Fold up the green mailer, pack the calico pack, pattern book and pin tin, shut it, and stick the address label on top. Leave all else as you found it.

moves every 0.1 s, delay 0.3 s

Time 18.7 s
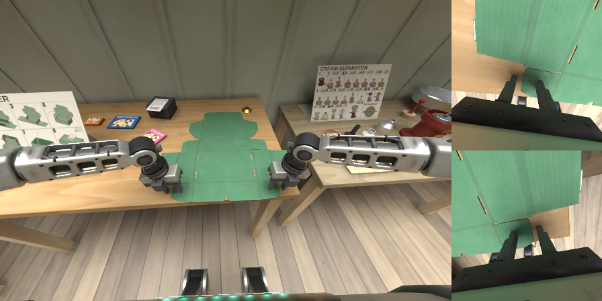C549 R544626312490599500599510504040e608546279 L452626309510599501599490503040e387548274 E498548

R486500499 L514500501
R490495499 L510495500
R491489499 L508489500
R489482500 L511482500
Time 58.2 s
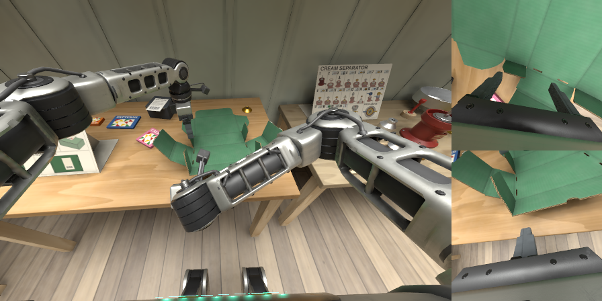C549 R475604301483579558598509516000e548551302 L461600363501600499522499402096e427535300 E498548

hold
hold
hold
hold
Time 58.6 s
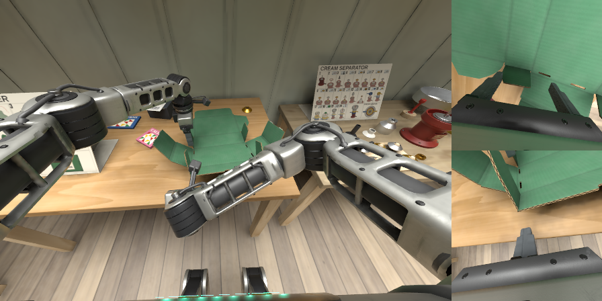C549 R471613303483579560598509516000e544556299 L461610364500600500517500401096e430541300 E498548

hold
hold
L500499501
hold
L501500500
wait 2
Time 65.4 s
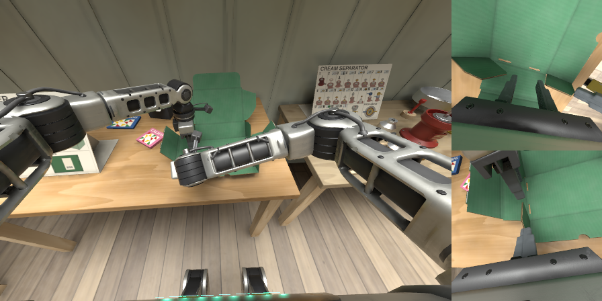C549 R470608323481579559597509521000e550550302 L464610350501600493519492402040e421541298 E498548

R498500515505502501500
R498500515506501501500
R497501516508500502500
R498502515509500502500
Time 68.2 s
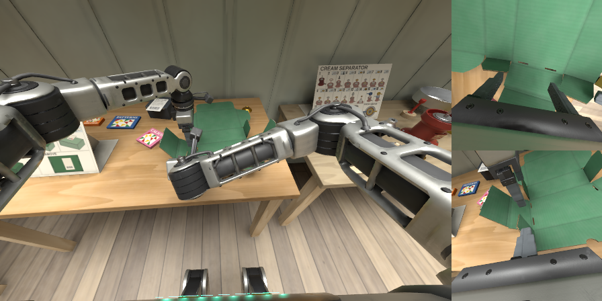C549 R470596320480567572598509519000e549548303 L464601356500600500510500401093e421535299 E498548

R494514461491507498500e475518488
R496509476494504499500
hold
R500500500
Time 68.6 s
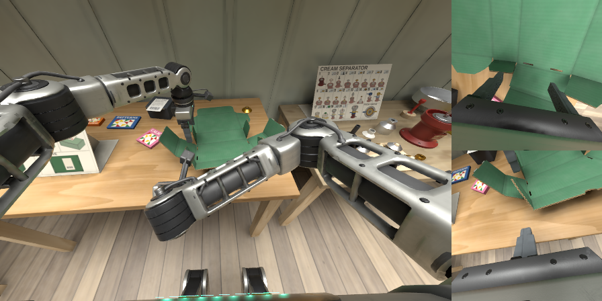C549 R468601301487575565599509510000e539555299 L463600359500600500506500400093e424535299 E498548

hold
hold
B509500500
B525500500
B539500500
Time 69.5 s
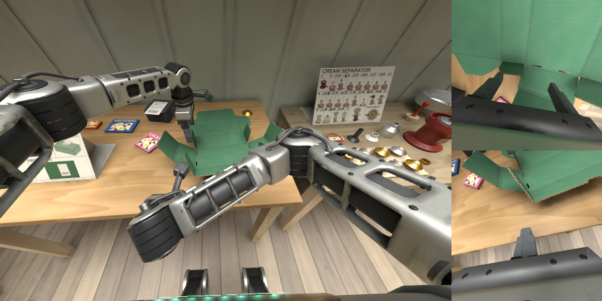C549 R467603295489578561599509506000e535558297 L463600359500600500506500400093e424535299 E498548

hold
hold
hold
hold
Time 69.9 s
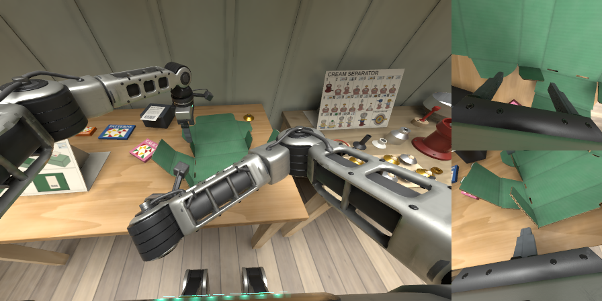C549 R467603295489579561599509506000e536557297 L463600359500600500506500400093e424535299 E498548

hold
R510490489500494500500 L500500499
R522482482500489500500 L500500497500499500506
R533482494500491500500 L500501489500495500500
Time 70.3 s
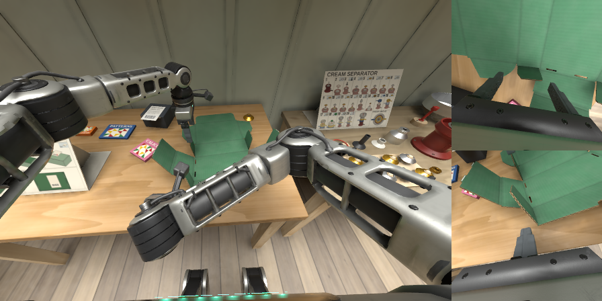C549 R467603295489579561599509506000e535558297 L463600359500600500506500400093e424535299 E498548

R537488511e543487510 L499502482500492500500
R532498525e545488507 L499502484500493500500
R524507531e540491503 L500501491500496500500
R515516525e528497500 L500500496
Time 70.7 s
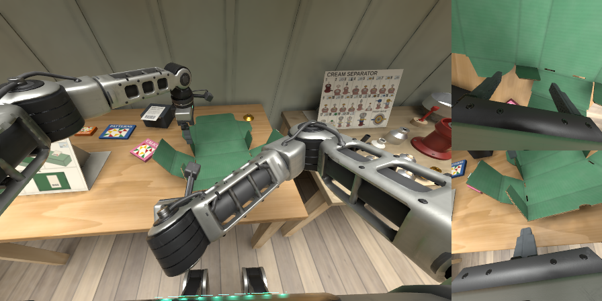C549 R476597291483578559598509517000e544555300 L463600357500600500509500400099e421535299 E498548

R507522515
R503526505
R502526499
R501526497
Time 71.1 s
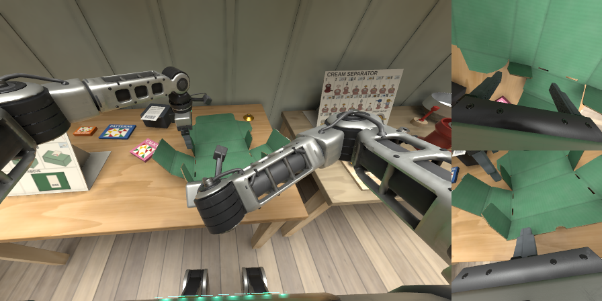C549 R486599302482579559598509518000e560551301 L463601352500600501516501401099e417535297 E498548

R500525496
R500521497e498508497
R501517497
R500515498
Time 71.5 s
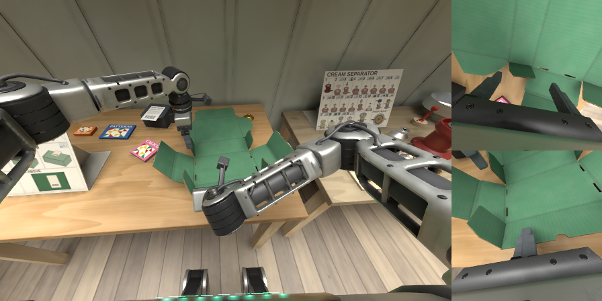C549 R487611303483579559598508518000e562557299 L463601352500600500516500401099e417535297 E498548

R500514498 L500502500
R500508499 L500509500
L500517500
R500501499 L500520500
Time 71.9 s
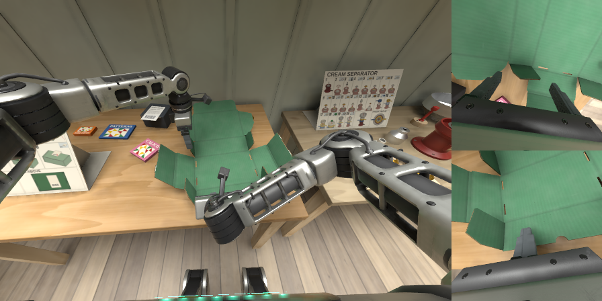C549 R487619301483579559598508518000e561561298 L463601352500600500516500401099e417535297 E498548

L500520500500500500489
L500519499
R500499499 L500516498
R500494497 L500509499
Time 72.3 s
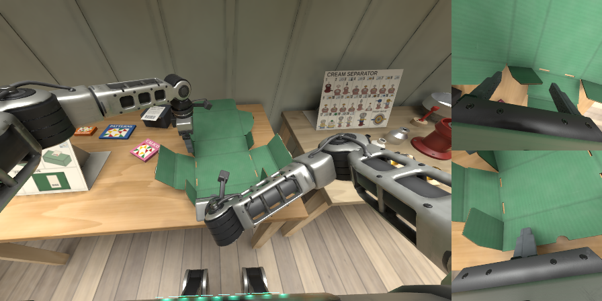C549 R488621301483578559598509518000e561562297 L463607352500600500516500401099e418538297 E498548

R499488494 L500503500
R499486491
R497487490 L500500500
R491489485e484500501
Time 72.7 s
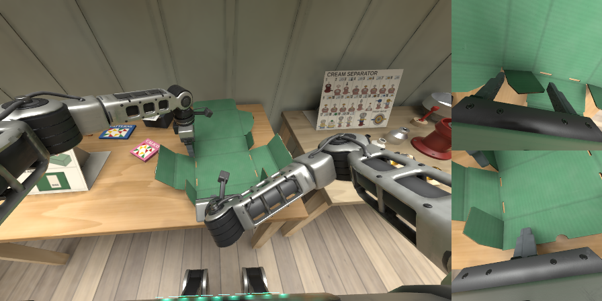C549 R488620300483579559598509518000e561562297 L463613352500600500516500401088e419542297 E498548

R484491480e475504499
R479495480e470508496
R476499484e470509494
R475502493500501500500e473507494
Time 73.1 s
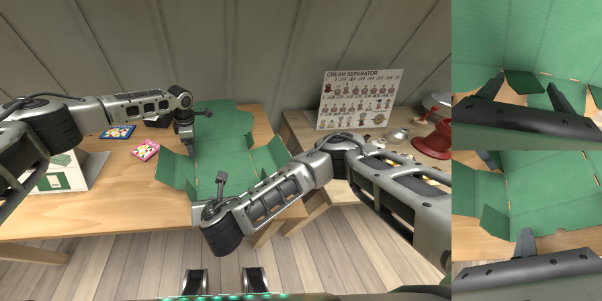C549 R486615295482579559598509518000e557561298 L463613352500600500516500401088e419542297 E498548

R477504499e479504495
R487503501500501500500
R496501501
hold
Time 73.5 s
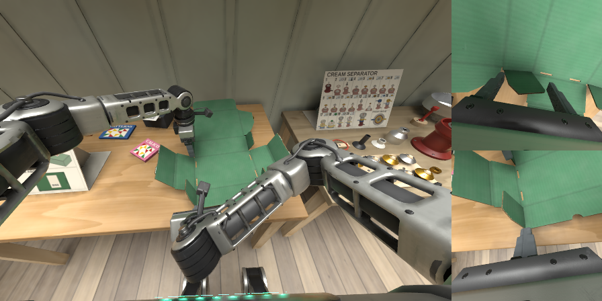C549 R476614289483579560598508517000e545565296 L463613352500600500516500401088e419542297 E498548

hold
R500502504 L501500500
R499503507500499500500 L502500501500500500496
R498502509 L501500500
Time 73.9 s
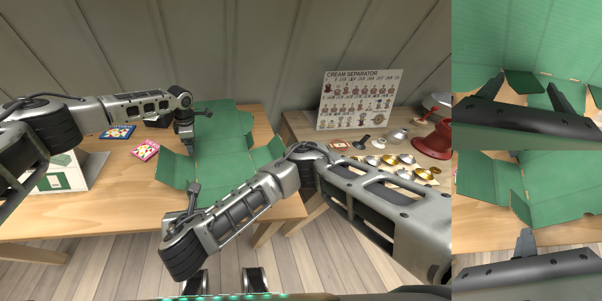C549 R472615289484579560598508516000e542565295 L463614352500600500516500401088e419542297 E498548

R498500509 L501500498
R499496512 L501499496
R499493515 L501497494
R499492518 L501497492
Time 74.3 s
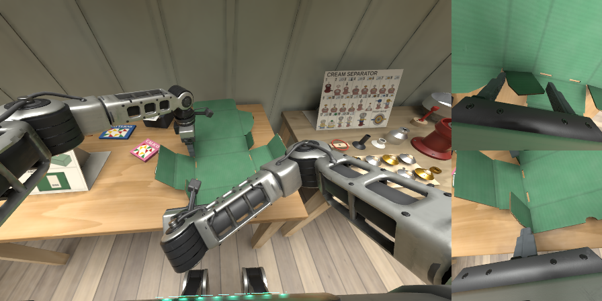C549 R471616292483579560598508517000e543565295 L464614352500600500516500401084e419542297 E498548

R500493520e505490506 L501499492
R501495521e506490506 L501500493499500500497
R501496521e507492505 L501501494
R501497522e507493504 L501502494497500500495
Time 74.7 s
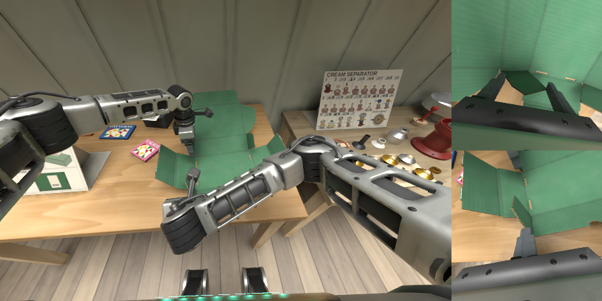C549 R471612297483579559598509517000e544563297 L464612350500600501516501401085e417541297 E498548

R502498523e507494503 L501502494497500500490
R501501524e506495503 L501504494498500500497
R501503524e505496502 L501505494
R500507523e504498501 L501504495497500500497
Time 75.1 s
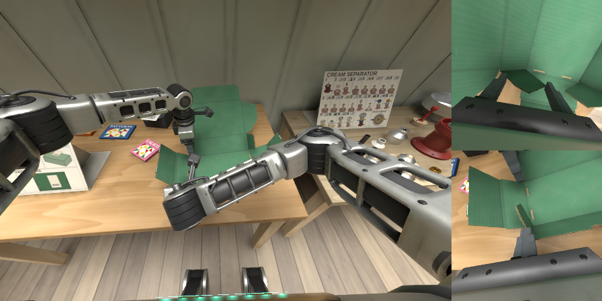C549 R470609305482579559598509517000e546559299 L464610348500600502517502401074e416540297 E498548

R501509521e503498501 L501503495
R502509514
hold
hold
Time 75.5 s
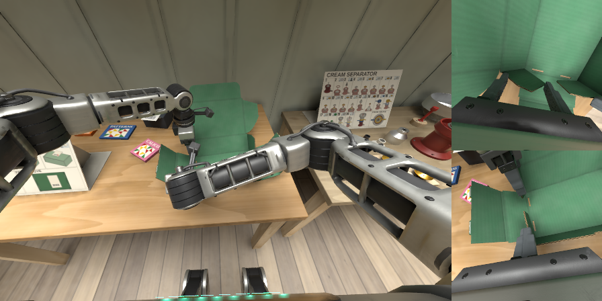C549 R469607314482578560598509517000e548556300 L464610347500600502517502401073e415540296 E498548

hold
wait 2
L502502490497500499500
L503500482496500499497e495496499
L504500478494500499500
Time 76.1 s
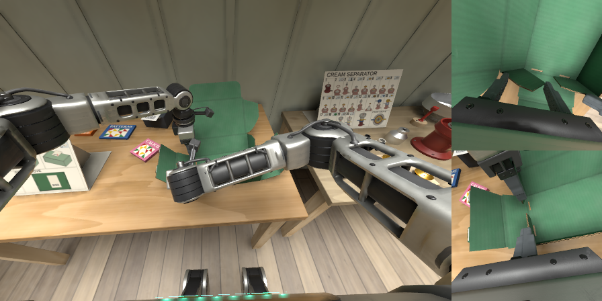C549 R469608316482578560598509517000e548556301 L465609347500600502517502401073e415540296 E498548

L504502477493500499500
L504505478
L503509480498500500500
L503512485501500501500
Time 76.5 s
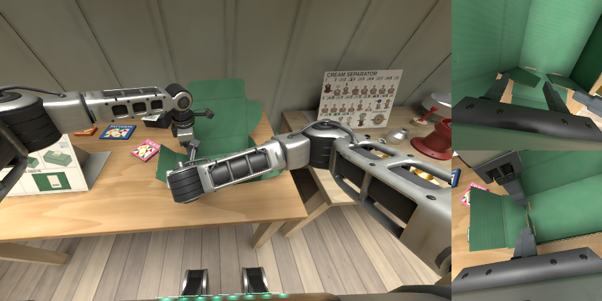C549 R469608316482578561598509517000e548556301 L466608342500600499517499402070e412538295 E498548

R503505498 L502514489502500501500
R506492490498500499500 L502513491500501500500
R512477482496500500510 L501512492
R531467484489499501508
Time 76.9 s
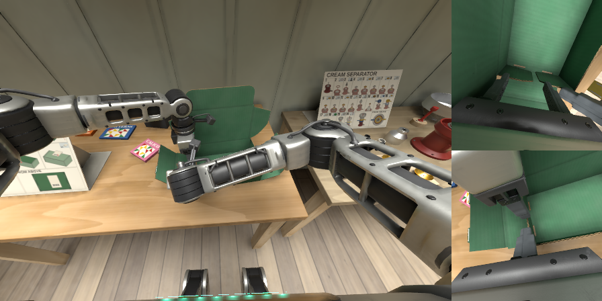C549 R469608316482578561598509517000e548556301 L467609335500600500518500402071e409539294 E498548

R552467490482498502505e563482502
R564472500480497502500e578478494
R566477508481497502508e580478483
R564483519483497502500
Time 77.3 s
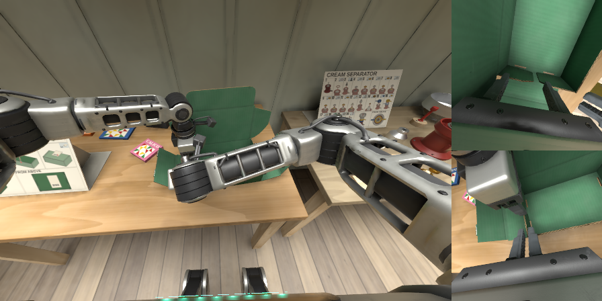C549 R476599310482582554598511517006e556553302 L468609334500600504518503402070e409539293 E498548

R563489529485497501500
R562492535487498501500
R561493536488498501504
R561498535488497501500
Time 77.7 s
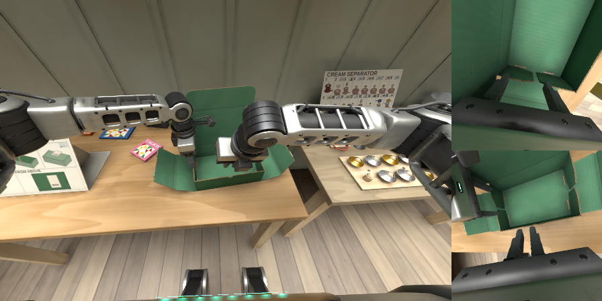C549 R504588313477593529597519517014e588544295 L467609334500600503517503402070e408538293 E498548

R560505535490497501500
R558514533492498500500
R554523531493498500503
R548531529493498503500
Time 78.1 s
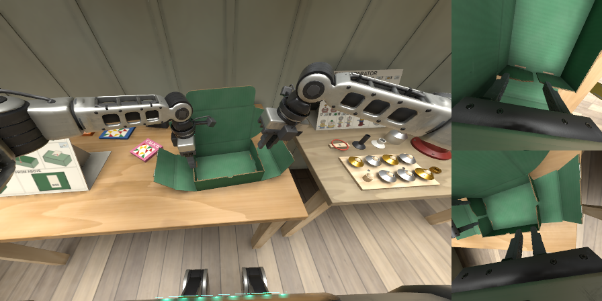C549 R531586328474596510596524517018e605540284 L467609334500600503517503402070e408538293 E498548

R538538524494499506503e494510504
R517545514496499511500
R497547504497499514500
R492532500498500510500
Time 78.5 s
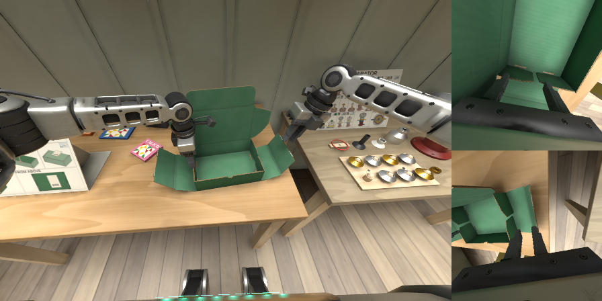C549 R555595342471596497594529517021e607543281 L467609334500600503517503402070e408538293 E498548

hold
hold
R504501500498500509500 L500512496
R506499500497500518513 L499512498
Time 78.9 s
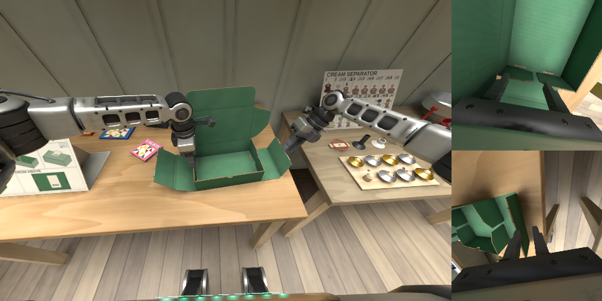C549 R558611345455589492588546515024e604550282 L467609334500600503517503402070e408539293 E498548

R492497497498500514500
R473497495499500504514 L499512498
R463501494500500498500
R462504495500500496509
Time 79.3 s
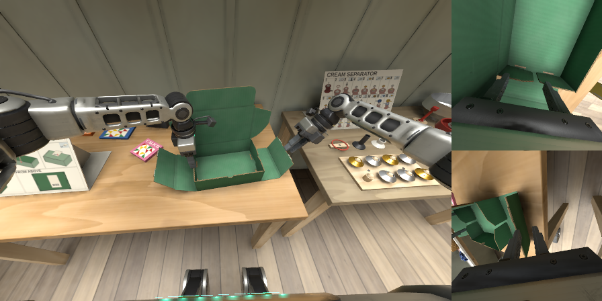C549 R560610345443581490580558514035e603552281 L467609334500600503517503402070e408539294 E498548

R462501495e494499506
R462495495500500500497
R463495495501500498500
R465497495502500493493
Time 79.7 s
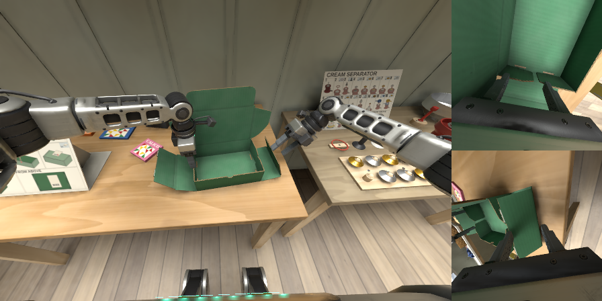C549 R546610343442581490579559513058e602554282 L467609334500600503517503402070e408539294 E498548

R467501495504500488500
R470508495506501483496
R477514496510502482500
R486519497512502483494
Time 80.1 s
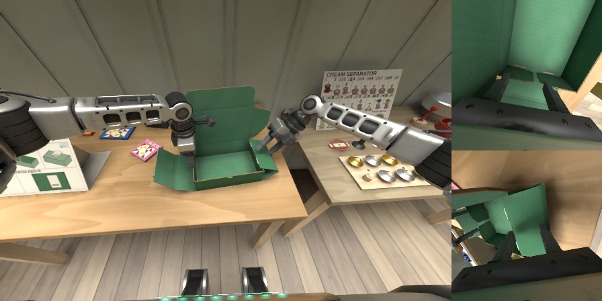C549 R532607341447584492583554514051e599553285 L467609334500600503517503402069e408539294 E498548

R491523499514502484500
R493528500516502486485
R496534502518501490500e495510500
R501543502519501493482
